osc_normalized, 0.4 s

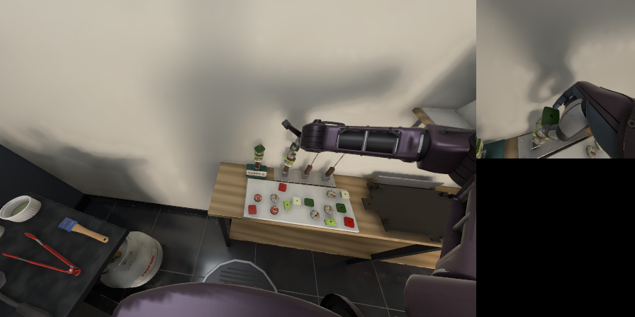R 555 -148 208, 24 25 -94, 76 -65 2, 21, tips 12 15 104, 12 60 105, 5 38 53, -8 35 47, -18 35 42. Base. Head 8 52. Camera 125 8 647, 61 9 -79, 14 -99 0

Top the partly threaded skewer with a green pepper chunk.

[-0.001, 0.001, -0.197, 0.000, 0.000, 0.000, 0.87, 0.000, 0.000, 0.000, 0.000, 0.000, 0.000, 0.000, 0.000, 0.000, 0.000, 0.000, 0.000, 0.000, 0.000, 0.000, 0.000, 0.000, 0.000, 0.000, 0.000]
